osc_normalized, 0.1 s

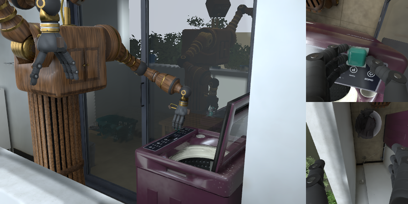R 435 -370 1367, 0 0 -100, 0 100 0, 126, tips 0 -75 145, 23 74 147, 0 74 147, -23 74 147. L 330 602 918, -12 -9 -99, -15 99 -7, 34, tips 0 26 145, 23 -25 147, 0 -26 146, -23 -23 146. Camera 1282 -951 1515, -58 78 -23, 80 60 0

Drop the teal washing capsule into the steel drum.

[0.000, 0.000, 0.000, 0.000, 0.000, 0.000, -1.00, 0.000, 0.000, 0.000, 0.000, 0.000, 0.000, 0.000, 0.000, 0.000, 0.000, 0.000, 0.000, -0.001, 0.000, 0.036, 0.000, 0.000, 0.000, 0.72, 0.000, 0.000, 0.000, 0.000, 0.000, 0.000, 0.000, 0.000, 0.000, 0.000, 0.000, 0.000]
